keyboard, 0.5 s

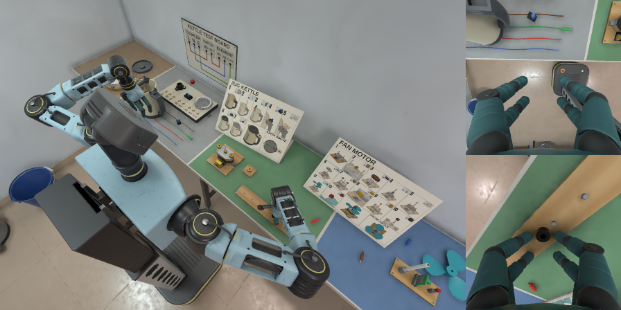R 230 991 343, 14 99 1, -7 0 100, 31, tips 19 -24 131, 19 24 131, -19 24 131, -19 -24 131. L -395 748 745, 8 100 2, 76 -5 -64, 46, tips 19 31 131, 19 -31 131, -19 -31 131, -19 31 131. Base. Camera 1020, 2 83 56, 100 -2 0

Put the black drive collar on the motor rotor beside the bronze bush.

R> x14 thumb 0 7 0 index 0 -5 1 middle 0 -8 0 ring 0 9 0
